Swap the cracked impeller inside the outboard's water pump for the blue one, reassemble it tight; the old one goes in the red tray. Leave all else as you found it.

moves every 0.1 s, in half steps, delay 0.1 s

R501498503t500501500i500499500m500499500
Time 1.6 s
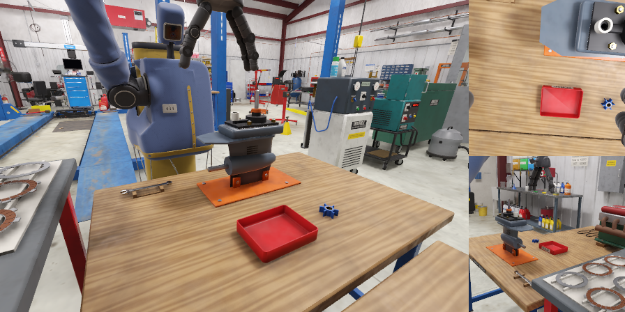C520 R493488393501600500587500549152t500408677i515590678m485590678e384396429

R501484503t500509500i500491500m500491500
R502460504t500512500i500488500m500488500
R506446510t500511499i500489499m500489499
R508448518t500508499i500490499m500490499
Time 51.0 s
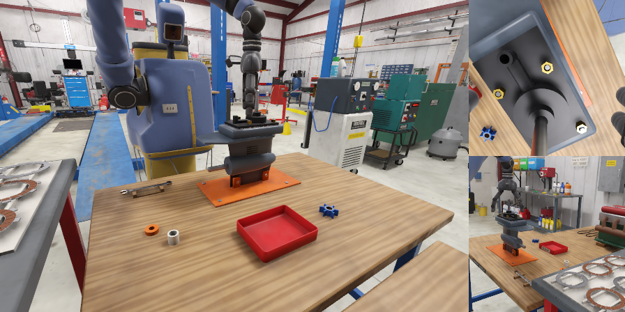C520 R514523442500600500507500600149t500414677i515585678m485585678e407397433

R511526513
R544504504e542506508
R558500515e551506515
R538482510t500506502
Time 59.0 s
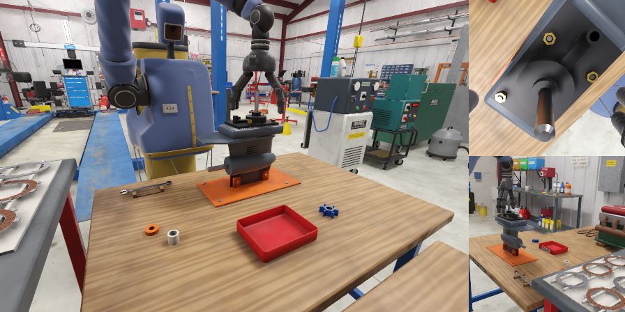C520 R522520441500600500405500530149t500414677i515585678m485585678e413392445

hold
hold
hold
hold
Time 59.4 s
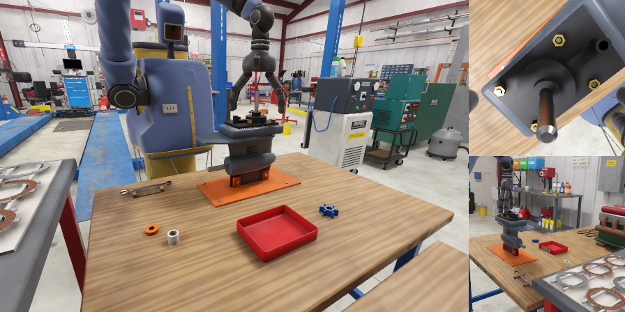C520 R522520441500600500404500527149t500414677i515585678m485585678e413392444

hold
R501500503
hold
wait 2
R475528488
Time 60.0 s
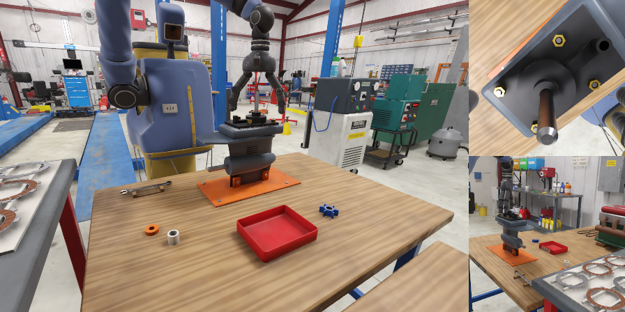C520 R522521441500600500404500527149t500414677i515585678m485585678e413392444

R456554480
R470546499
R503516531
R510500556
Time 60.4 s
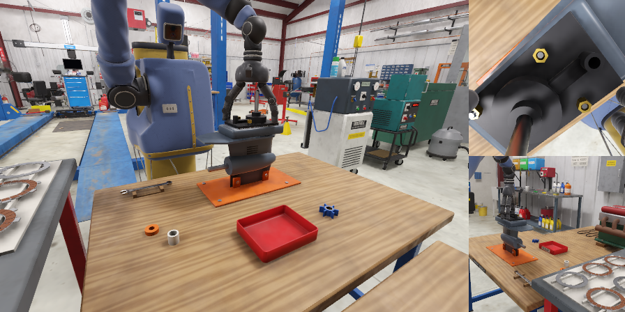C520 R517529440501600500404501528151t500412676i515585678m485585678e412394439

R504494562e508496514
R511470520t500509503e504492518
R523452467t500510503e507494516
R503486446t500503501e498504492
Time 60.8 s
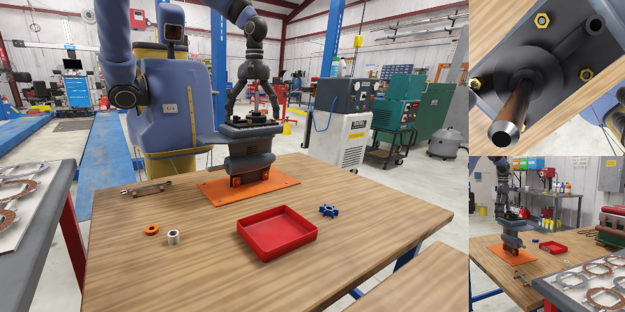C520 R520523443500600499404500527149t500414676i515585678m485585678e413393443

R473534462e489512471
R479540497t500499500e498512478
R502514533t500499500e514504499
R509498558e513498510
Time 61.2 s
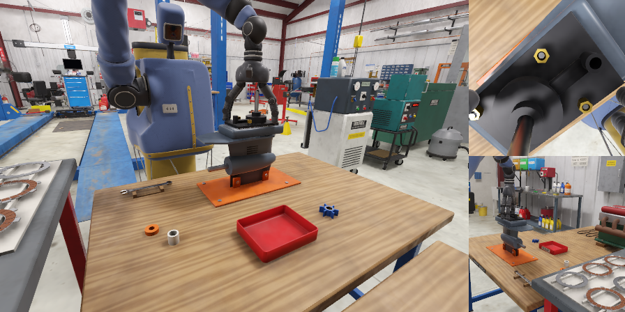C520 R517529439500600500404500527149t500414677i515585678m485585678e411394439

R502494561e506496510
R510470519t500509503e503494515
R523452467t500510503e507494513
R505486447t500504501e498504492
